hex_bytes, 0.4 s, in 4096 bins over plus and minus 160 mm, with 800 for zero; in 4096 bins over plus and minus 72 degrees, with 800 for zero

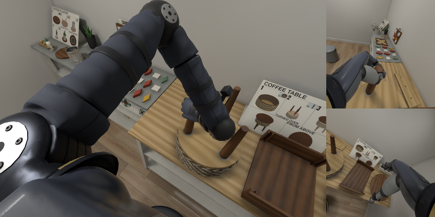R 478 190 54, 0 100 0, 60 0 80, 96, tips 15 -12 123, 21 106 124, 4 106 125, -13 107 122, -28 104 102. L 133 484 417, 31 62 72, 91 1 -41, 0, tips 19 -38 122, 18 -50 123, 7 -46 60, -10 -42 57, -22 -42 51. Base. Head 37 52. Camera 1640, 0 79 62, 100 0 0

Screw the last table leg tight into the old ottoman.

8008008008008008000008008008008008008008008008008008008008008008007FE8157FD6F980A8D4FFF800800800800800800800800800800800800800800800800800800800800
